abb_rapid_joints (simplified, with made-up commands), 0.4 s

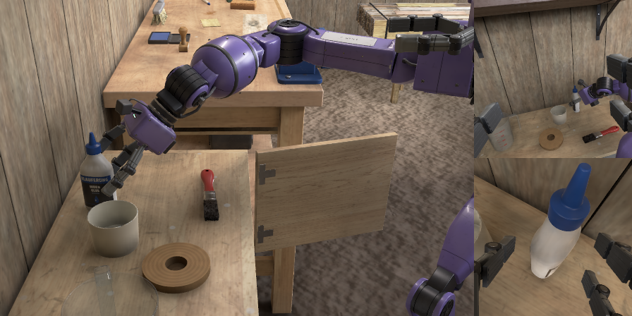R joints 59 96 -24 84 -118 50 46, 742 -595 873, 66 -30 -68, -42 -91 -1, 96. L joints 108 54 -22 128 59 -61 -134, 557 -103 1238, 54 -84 -7, -83 -55 10, 128. Torso joints 261. Camera 1225 250 1423, -63 -61 -48, -70 72 0
T_ROB_R: MoveAbsJ [59.4,95.7,-24.2,84.1,-118.4,49.8,46.4], v10, fine, tool0;
T_ROB_R: g_MoveTo 95.8;
T_ROB_L: MoveAbsJ [108.3,54.0,-21.7,127.8,59.4,-61.3,-133.8], v10, fine, tool0;
T_ROB_L: g_MoveTo 128.0;
Set_torso [261.1];

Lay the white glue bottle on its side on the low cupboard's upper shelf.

T_ROB_R: MoveAbsJ [72.3,87.9,-26.9,79.6,-125.3,69.7,54.2], v150, fine, tool0;
T_ROB_L: MoveAbsJ [108.2,54.0,-21.6,127.8,59.5,-61.2,-133.8], v10, fine, tool0;
